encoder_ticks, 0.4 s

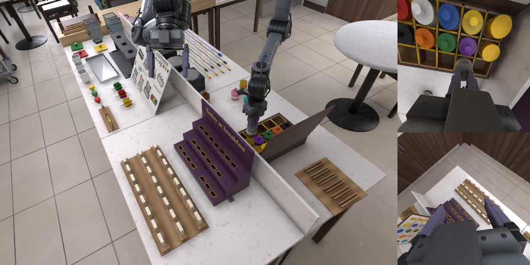R joints 30 20 -37 117 57 -101 -16, 571 -180 508, 65 0 -76, 0 -100 0, 94. L joints -2 0 -20 86 9 -84 45, 395 123 122, 0 0 -100, 56 -83 0, 16. Torso joints 776. Base. Camera 1192 -8 922, -67 -10 -73, -8 99 -6
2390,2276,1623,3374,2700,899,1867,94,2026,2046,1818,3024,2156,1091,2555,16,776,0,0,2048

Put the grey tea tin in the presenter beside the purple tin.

2389,2276,1623,3374,2700,899,1867,94,2039,2031,1831,2940,2149,1160,2551,0,776,0,0,2048
